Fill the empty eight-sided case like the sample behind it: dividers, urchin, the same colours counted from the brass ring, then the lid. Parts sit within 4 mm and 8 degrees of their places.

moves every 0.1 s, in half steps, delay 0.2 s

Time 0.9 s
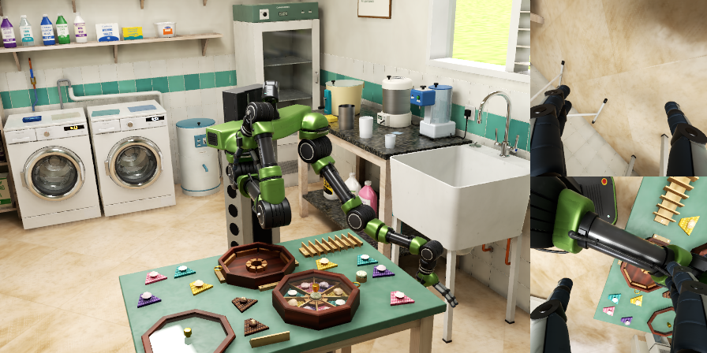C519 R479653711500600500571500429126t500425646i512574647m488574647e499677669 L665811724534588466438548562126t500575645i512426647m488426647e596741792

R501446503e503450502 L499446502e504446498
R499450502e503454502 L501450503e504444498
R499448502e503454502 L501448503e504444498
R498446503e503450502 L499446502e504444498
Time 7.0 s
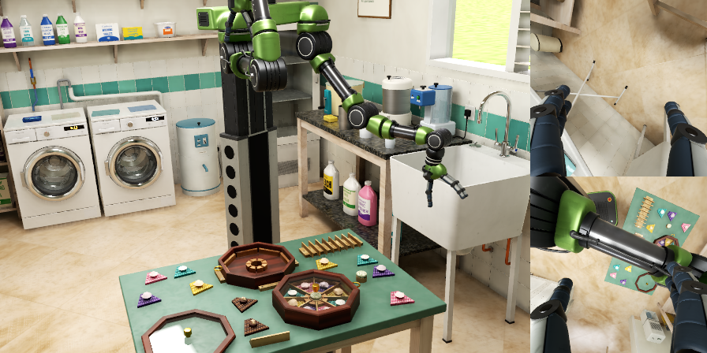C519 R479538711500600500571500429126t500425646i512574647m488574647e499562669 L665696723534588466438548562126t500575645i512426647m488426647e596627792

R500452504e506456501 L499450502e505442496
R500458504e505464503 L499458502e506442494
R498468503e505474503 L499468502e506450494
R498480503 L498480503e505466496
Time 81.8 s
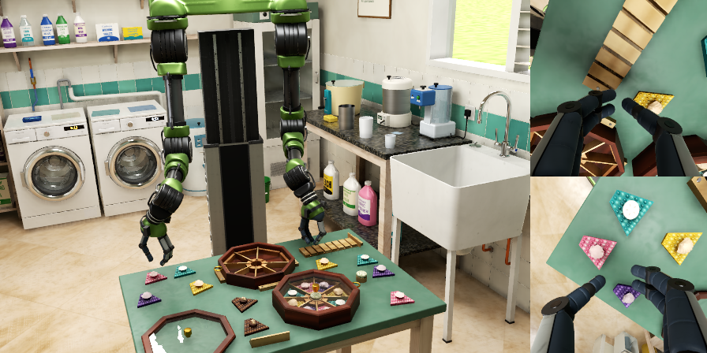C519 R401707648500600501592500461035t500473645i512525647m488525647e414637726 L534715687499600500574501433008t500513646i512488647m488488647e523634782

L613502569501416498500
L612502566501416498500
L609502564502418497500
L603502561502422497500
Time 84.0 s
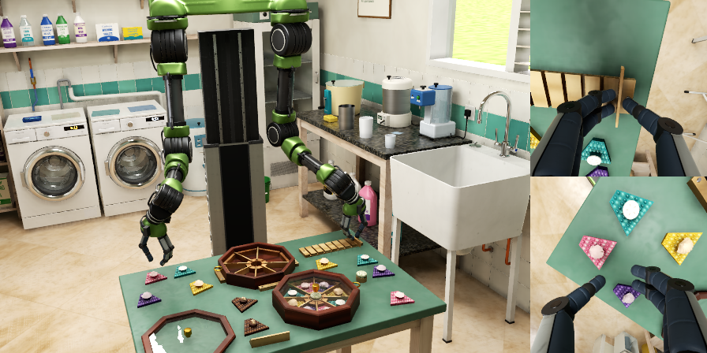C519 R401707648500600501592500461035t500473645i512525647m488525647e414637726 L575724711500600500594500534009t500514646i512488647m488488647e513636771

Lt500494500i500505500m500506500
Lt500494497i500504498m500504498
Lt500489494i500508496m500507496
L499500502t500485492i500512494m500511494
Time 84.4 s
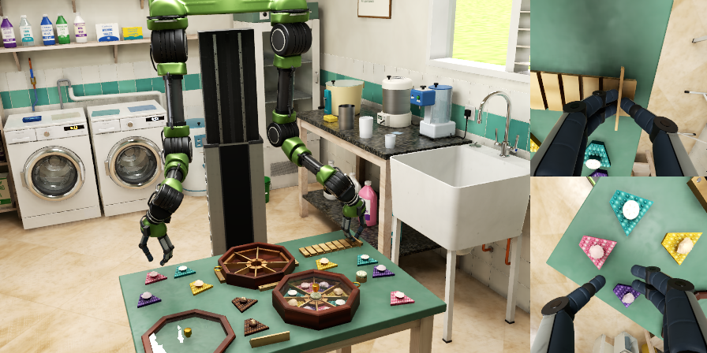C519 R401707648500600500592500461035t500473645i512525647m488525647e414637726 L575725711500600500594500534001t500510647i512492648m488492648e513636771

L501482503t500486493
L499462502t500486493m500512494
L489438498500504500500
L473426491500512500500i500512494m500511495
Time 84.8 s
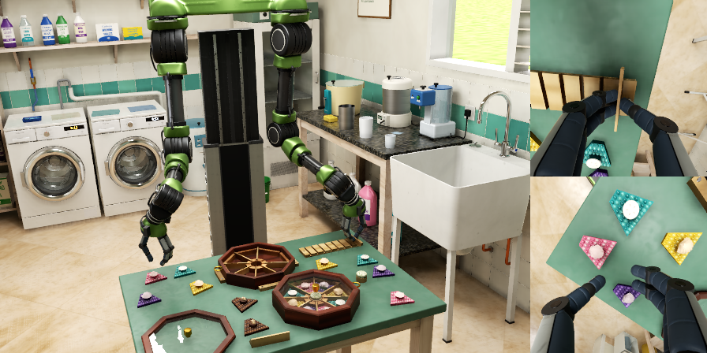C519 R401707648500600501592500461035t500473645i512525647m488525647e414637726 L575725711500600500594500534000t500508645i512492647m488492647e513636771

L440440479500526500500
L410464468500538500500
L389486460500548500500
L380496455499550502500
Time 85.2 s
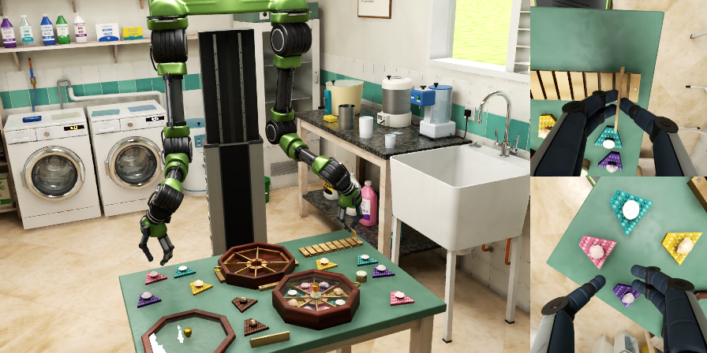C519 R401707648500600501592500461035t500473645i512525647m488525647e414637726 L569713709500600500597500526000t500508645i512493647m488492646e511635776

L377498456499552502500
L377498456499552502500
L377498456499552502500
L378500454499552502500
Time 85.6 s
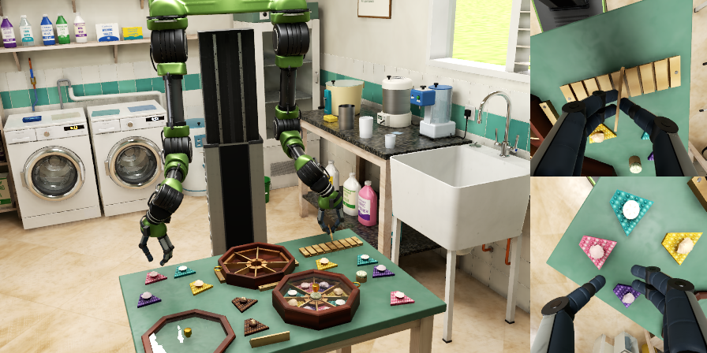C519 R401707648500600501592500461035t500473645i512525647m488525647e414637726 L549712701501600500600499497000t500508645i512493646m488492646e517634784

L377500453499552502500
L377498453499552502500
L376498455501552503500
L377498456501552503500
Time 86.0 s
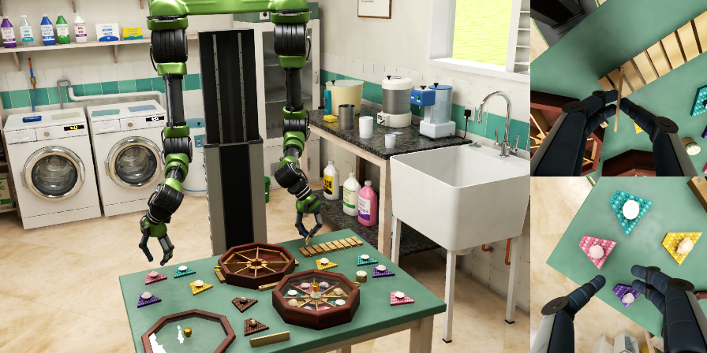C519 R401707648500600501592500461035t500473645i512525647m488525647e414637726 L531712694501600500595499470000t500508645i512493646m488492646e526634782

L381498458501550503500
L387500459499548502500
L405502465499540502500
L426508473499532502500
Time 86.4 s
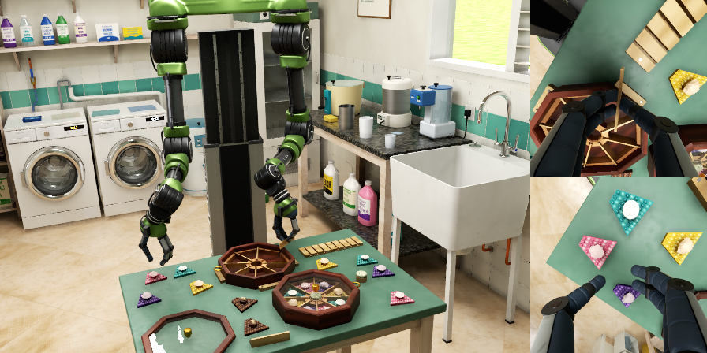C519 R401707648500600501592500461035t500473645i512525647m488525647e414637726 L508712685501600500580499440000t500508645i512493646m488492646e529636773

L454512484
L476516493501510503500
L494514499
L500510500
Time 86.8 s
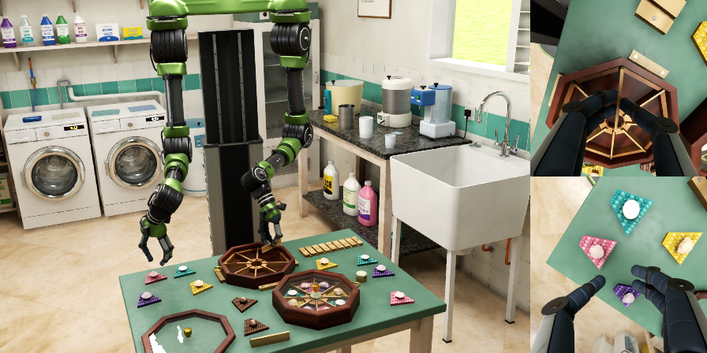C519 R401707648500600501592500461035t500473645i512525647m488525647e414637726 L496713681501600500569499427000t500508645i512493646m488492646e527637766

hold
hold
hold
L501508503498498499500
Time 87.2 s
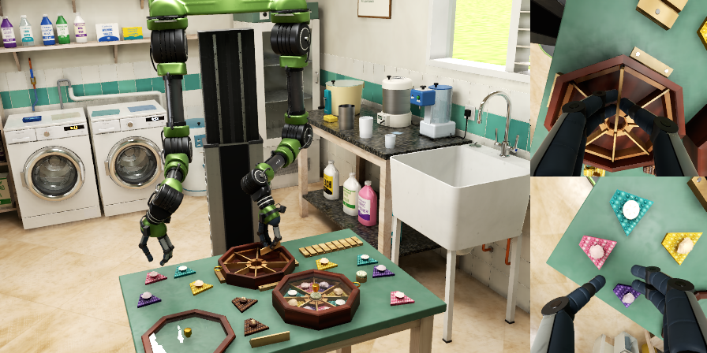C519 R401707648500600501592500461035t500473645i512525647m488525647e414637726 L496715680500600500568500426000t500508645i512493646m488492646e527637765

L501516503
L502522504500498500500
L502522504
L502526504
L502530504
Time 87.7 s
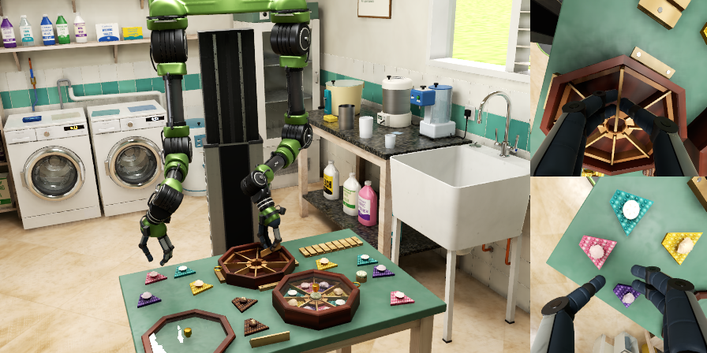C519 R401707648500600501592500461035t500473645i512525647m488525647e414637726 L496717680500600500568500427000t500508645i512493646m488492646e527637764

L502534501
L502532501
L502522501
hold
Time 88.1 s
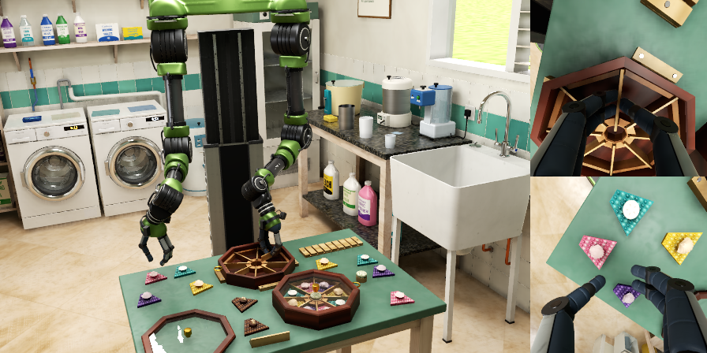C519 R401707648500600501592500461035t500473645i512525647m488525647e414637726 L496722681500600500568500427000t500508645i512493646m488492646e526637763

hold
hold
Lt500493497i500506497m500506497
Lt500499500i500501500m500501500
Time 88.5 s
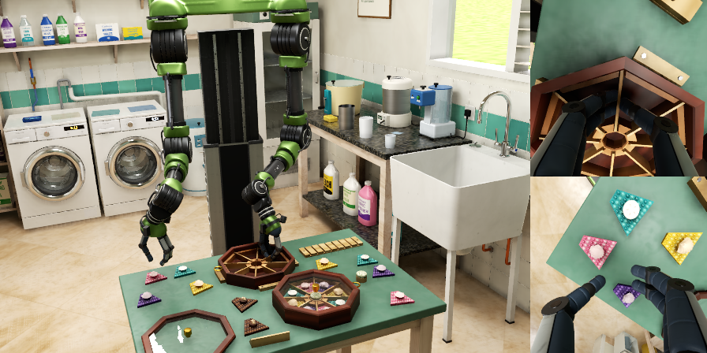C519 R401707648500600501592500461035t500473645i512525647m488525647e414637726 L496725681500600500568500427000t500508645i512492646m488492646e525638762

Lt500502500i500499500m500499500
Lt500503500i500497500m500497500
Lt500503500i500496500m500496500
Lt500505500i500495500m500495500
Lt500504500
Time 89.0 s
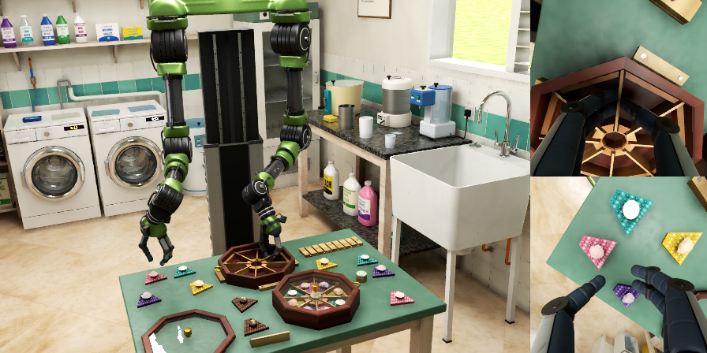C519 R401707648500600501592500461035t500473645i512525647m488525647e414637726 L496725681500600500568500427003t500511645i512491647m488490647e525638762

hold
hold
hold
L500490500
L499470502
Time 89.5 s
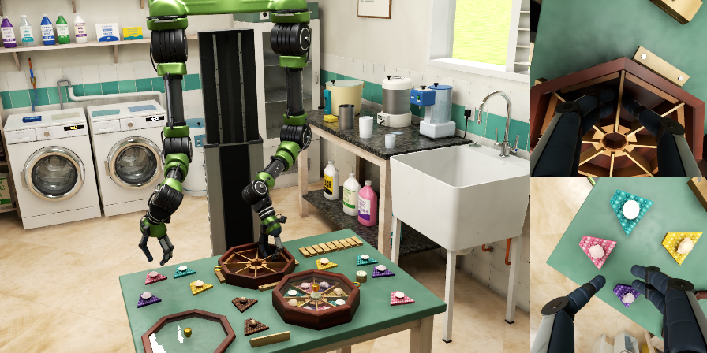C519 R401707648500600501592500461035t500473645i512525647m488525647e414637726 L496725681500600500568500427012t500515645i512486647m488486647e525638762

L512452495500496500500t500509500i500491500m500492500
L534442485500492500500t500516500i500484500m500484500
L565452469500484500500
L594470455500478500500
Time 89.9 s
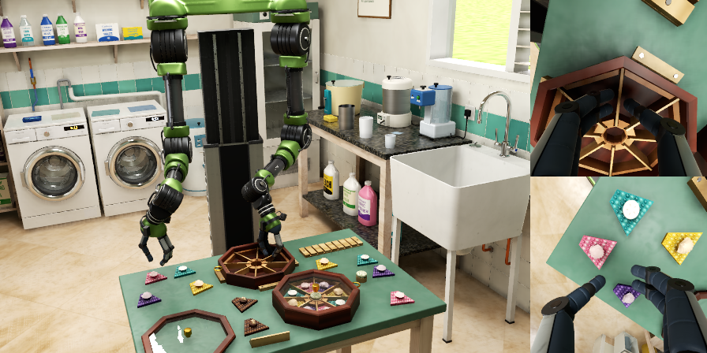C519 R401707648500600501592500461035t500473645i512525647m488525647e414637726 L496721680500600500569500427016t500517645i512484647m488484647e526637763

L611486445498472499500
L621496441498470499500
L623498437498470499500
L624498438499470497500
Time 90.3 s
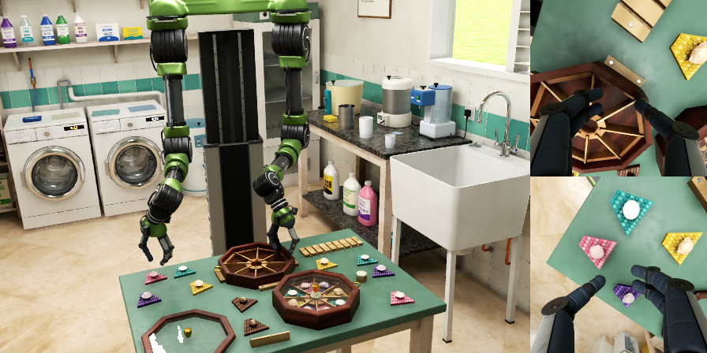C519 R401707648500600501592500461035t500473645i512525647m488525647e414637726 L510715674499600500577501436044t500531645i512470647m488470647e524637764

L624498438499470497500
L624498438499470497500
L624498438498468499500
L623498437498468499500
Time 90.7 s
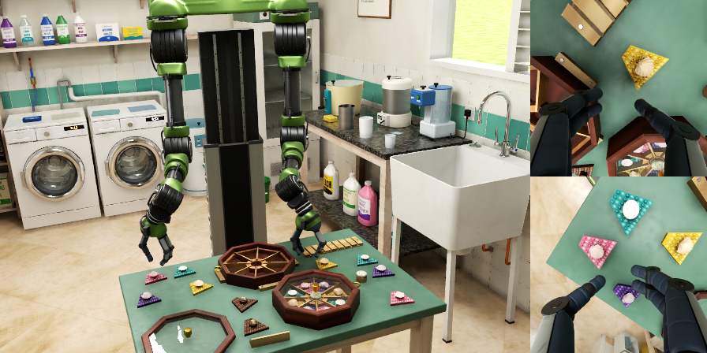C519 R401707648500600501592500461035t500473645i512525647m488525647e414637726 L531715663499600500587501450044t500531645i512470647m488470647e522638755

L622498439501470498500
L619498440501470498500
L609500445501474498500
L592502454499478497500
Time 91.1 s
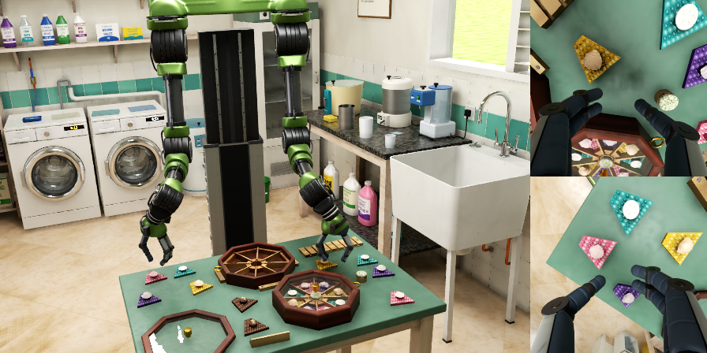C519 R401707648500600501592500461035t500473645i512525647m488525647e414637726 L552715652499600500594501467044t500531645i512470647m488470647e525636741

L567508470498484499500
L538512483498490499500
L517514494
L504512500
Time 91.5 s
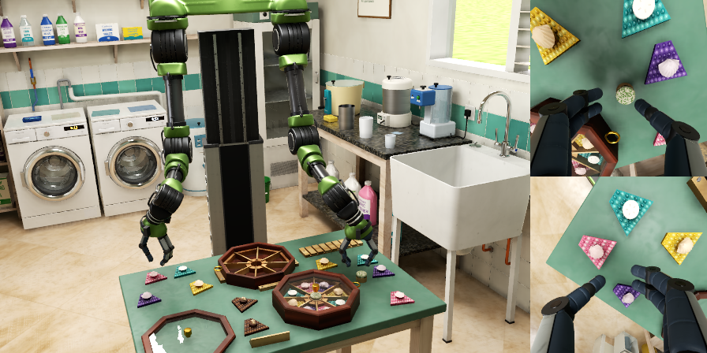C519 R401707648500600501592500461035t500473645i512525647m488525647e414637726 L567716644499600500598501479044t500531645i512470647m488470647e531632726

hold
L499502502
hold
L499500502
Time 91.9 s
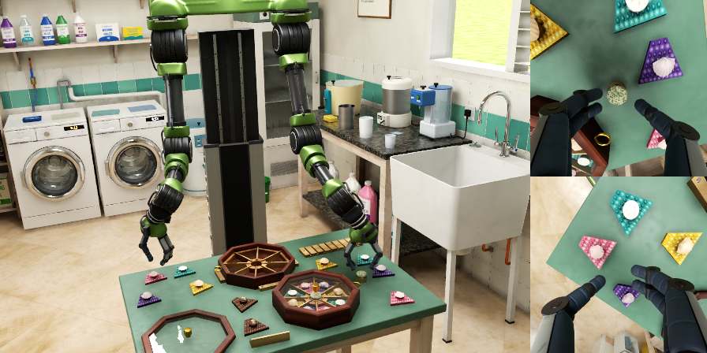C519 R401707648500600501592500461035t500473645i512525647m488525647e414637726 L571718643500600500598500483044t500531645i512470647m488470647e532631724

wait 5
L498498503
hold
hold
hold
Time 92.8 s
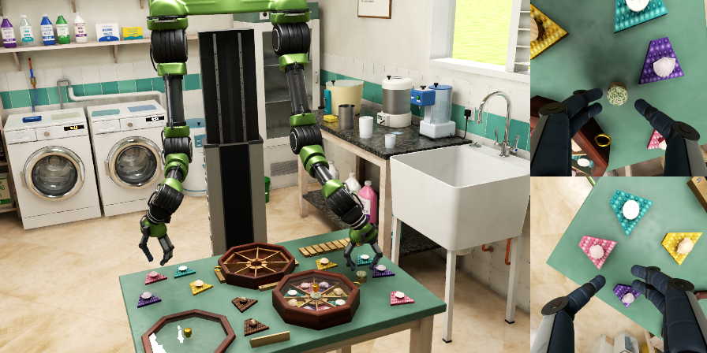C519 R401707648500600501592500461035t500473645i512525647m488525647e414637726 L571718643500600500598500483044t500531645i512470647m488470647e532631724

L500508500
L499520497
L499526497
L498524499
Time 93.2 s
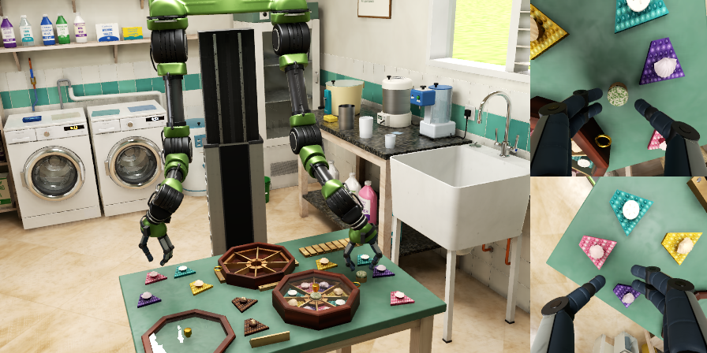C519 R401707648500600501592500461035t500473645i512525647m488525647e414637726 L571719643500600500598500483044t500531645i512470647m488470647e532631724

L500516500
L499510502
hold
hold
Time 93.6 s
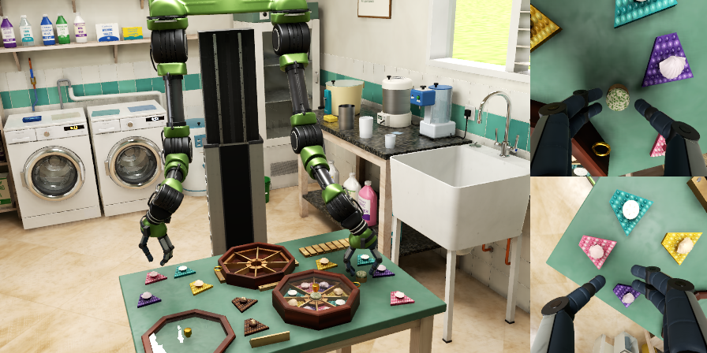C519 R401707648500600501592500461035t500473645i512525647m488525647e414637726 L571723642500600500598500483044t500531645i512470647m488470647e532630721

hold
Lt500496500i500505500m500504500
Lm500505500
Lt500496500i500505500m500505500
Lt500496500i500505500m500505500
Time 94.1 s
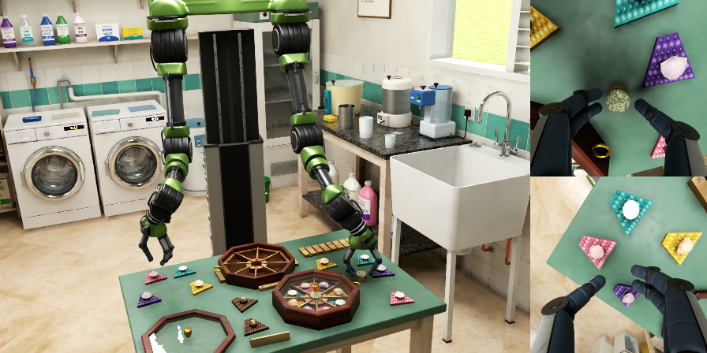C519 R401707648500600501592500461035t500473645i512525647m488525647e414637726 L570724642500600500598500483043t500530645i512471647m488470647e533630720

Lt500496500i500505500m500505500
Lt500496500i500505500m500505500
Lt500496500i500505500m500505500
Lt500496500i500505500m500505500
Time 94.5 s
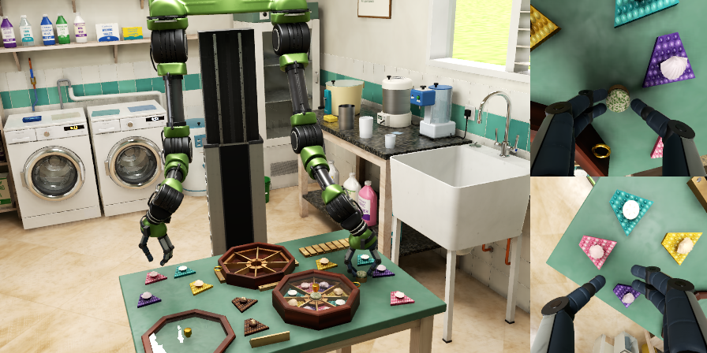C519 R401707648500600501592500461035t500473645i512525647m488525647e414637726 L570724642500600500598500483031t500525645i512477647m488477647e533630720

Lt500501500i500501500m500505500
Lt500498499i500503499m500502499
Lt500493498i500506498m500504498
Lt500490497i500507498m500505498
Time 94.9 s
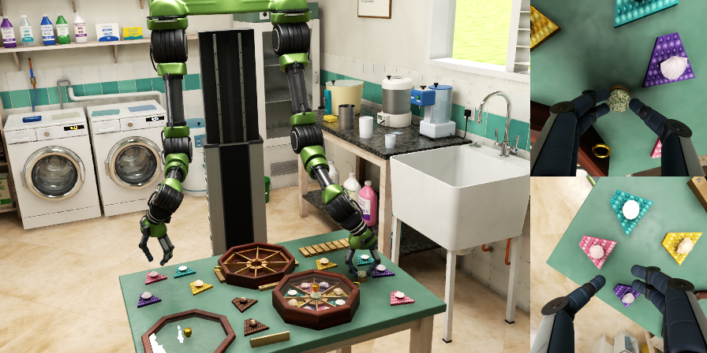C519 R401707648500600501592500461035t500473645i512525647m488525647e414637726 L570724642500600500598500483026t500524646i512480647m488481647e533630720

L502496501i500506498
L499478502i500507498m500506498
L498456503
L487428506
L471412511
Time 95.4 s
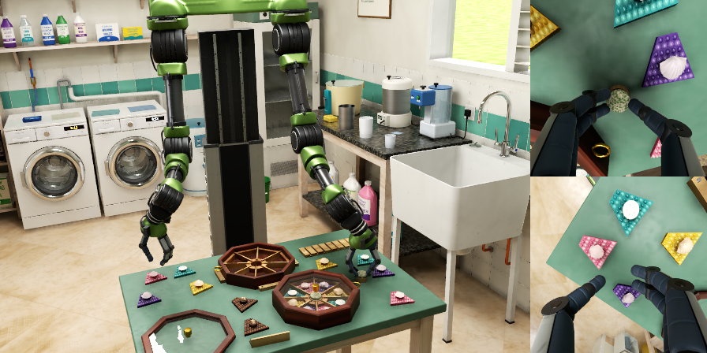C519 R401707648500600501592500461035t500473645i512525647m488525647e414637726 L571723642500600500598500483024t500522645i512481647m488481647e532630721

L434426522t500491498i500508498m500507498
L400454532t500491497i500508497
L377480539
L369492541
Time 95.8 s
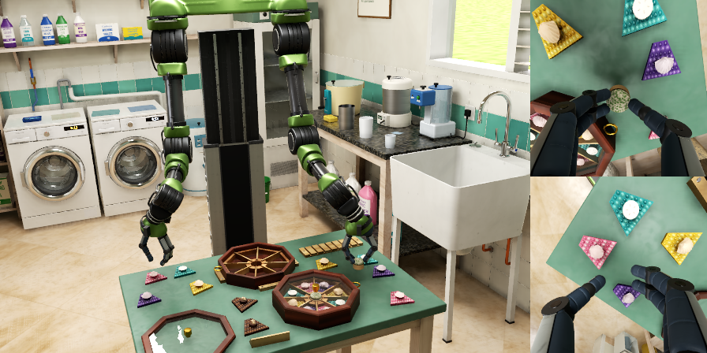C519 R401707648500600501592500461035t500473645i512525647m488525647e414637726 L566710643500600499598500483024t500522645i512481647m488481647e529633728

L366498542
L366500542
L366500542
L368500543
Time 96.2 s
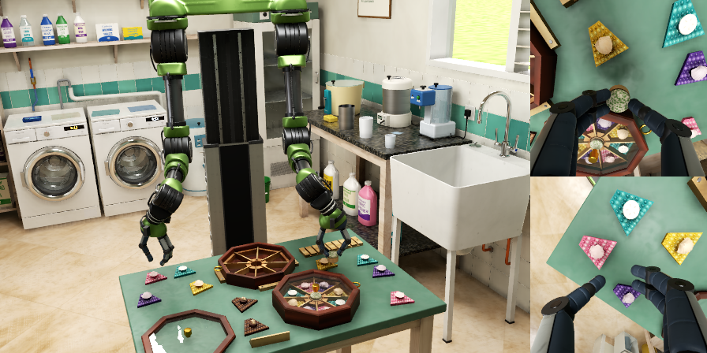C519 R401707648500600501592500461035t500473645i512525647m488525647e414637726 L544708650500600500598500483023t500522645i512481647m488481647e523636738

L366500542
L366500542
L366498542
L366500542
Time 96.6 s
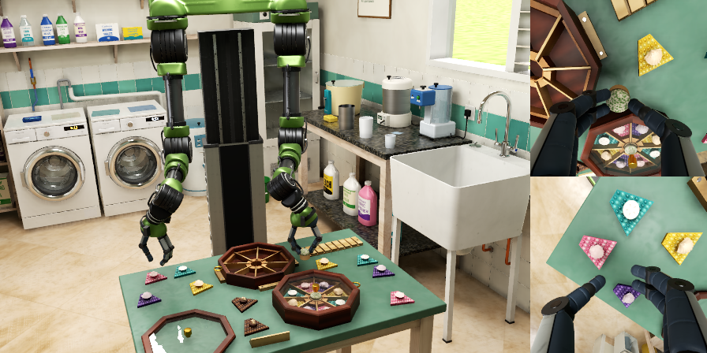C519 R401707648500600501592500461035t500473645i512525647m488525647e414637726 L524708656500600500598499483023t500522645i512481647m488481647e520637744

L369502541
L376506538
L396516532
L420530525
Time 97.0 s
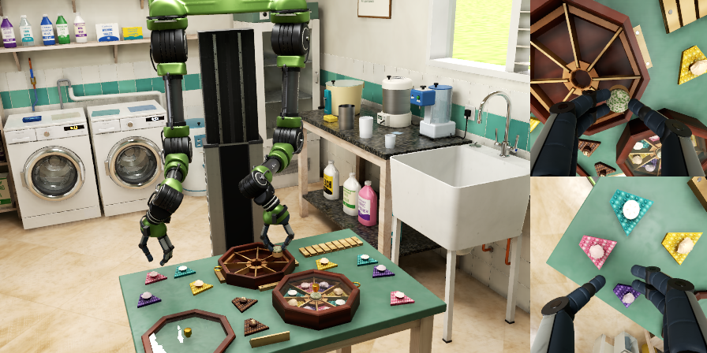C519 R401707648500600501592500461035t500473645i512525647m488525647e414637726 L499708664501600499598499483023t500521645i512481647m488481647e516637744

L453534517
L479530508
L495520504
L502512501
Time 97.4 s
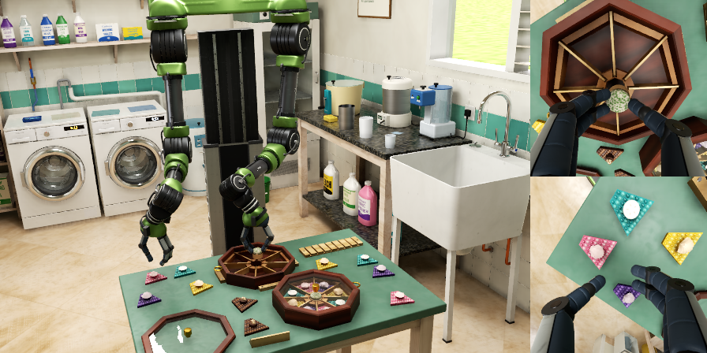C519 R401707648500600501592500461035t500473645i512525647m488525647e414637726 L483712668500600500598500483023t500521645i512481647m488481647e512636742

L502506501
hold
hold
hold
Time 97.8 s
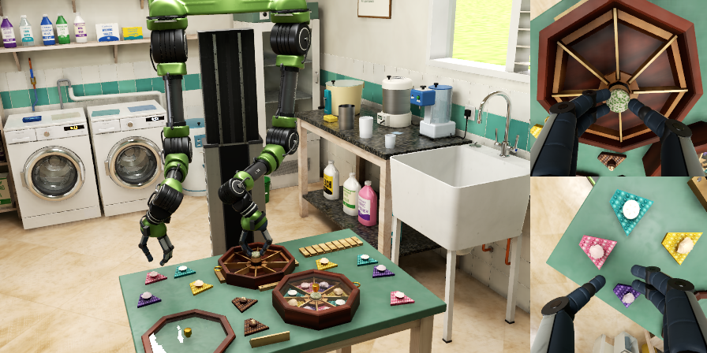C519 R401707648500600501592500461035t500473645i512525647m488525647e414637726 L483715668500600500598500483023t500521645i512481647m488481647e511636741

L502508501
L502520501
L502528501
L502528501
L502526501
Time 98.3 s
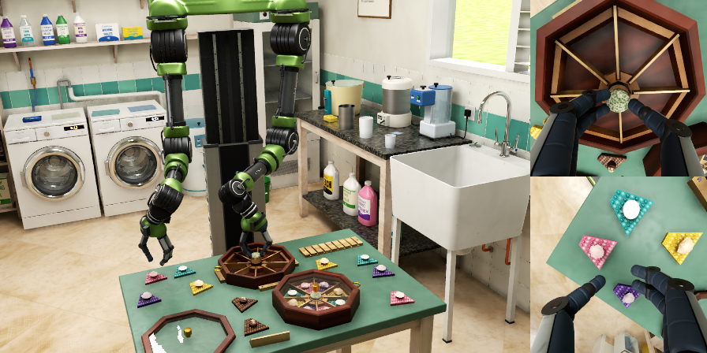C519 R401707648500600501592500461035t500473645i512525647m488525647e414637726 L483717668500600500598500483023t500521645i512481647m488481647e511635740

L501522503
L501514503
hold
hold
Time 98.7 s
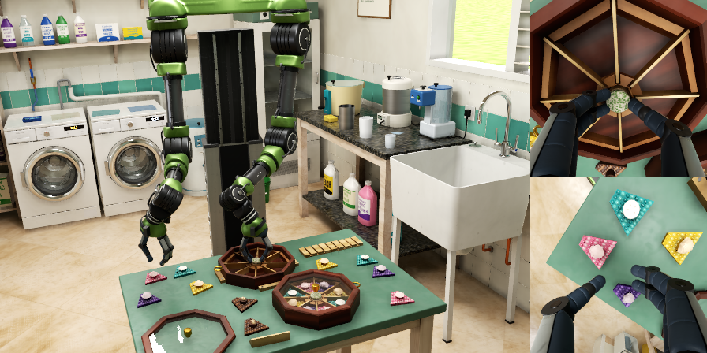C519 R401707648500600501592500461035t500473645i512525647m488525647e414637726 L483721668500600500598500483023t500521645i512481647m488481647e510635739

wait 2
Lt500495499i500504499m500504499
Lt500499500i500501500m500501500
Lt500501500i500498500m500498500
Lt500503500i500497500m500497500
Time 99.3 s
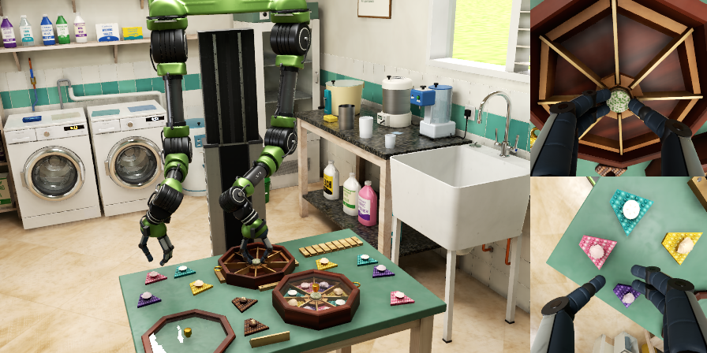C519 R401707648500600501592500461035t500473645i512525647m488525647e414637726 L483722668500600500598500483024t500522645i512481646m488481647e510635738

L501502503
hold
Li500497501
Lt500503500
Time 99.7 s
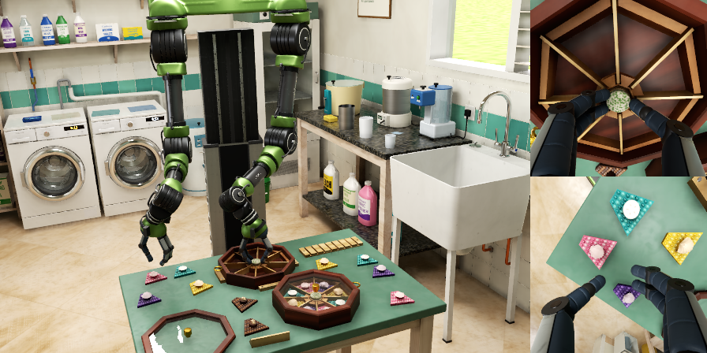C519 R401707648500600501592500461035t500473645i512525647m488525647e414637726 L483722668500600500598500483026t500523645i512480646m488479647e510635738

L502492504i500496501
L503472502
L521460503500498500500t500505501i500494501m500498500
L553460501500494500500t500501501m500496500
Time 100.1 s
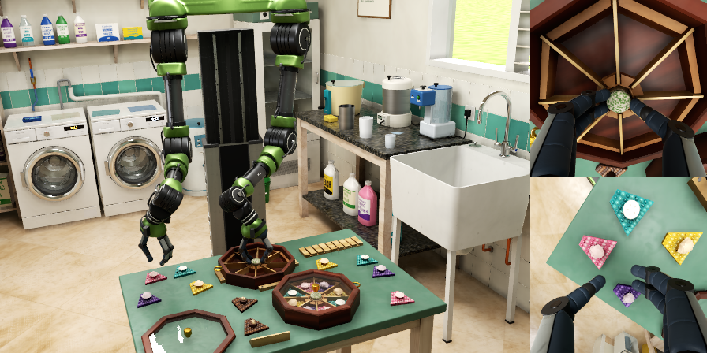C519 R401707648500600501592500461035t500473645i512525647m488525647e414637726 L483722668500600500598500483028t500524644i512480646m488478647e510635738

L589472503500492500500
L615484502500490500500i500499500
L630494504500488500500
L634500505498488499500
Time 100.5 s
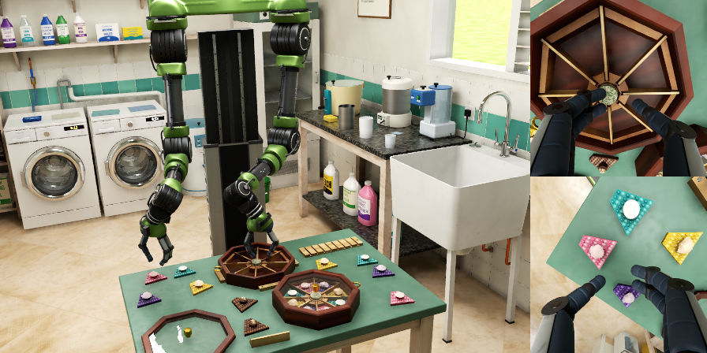C519 R401707648500600501592500461035t500473645i512525647m488525647e414637726 L490716668500600500599500485035t500527645i512474647m488475647e514636743

L635502503498488499500
L633500502499488497500
L632500504499488497500
L628500503499488497500
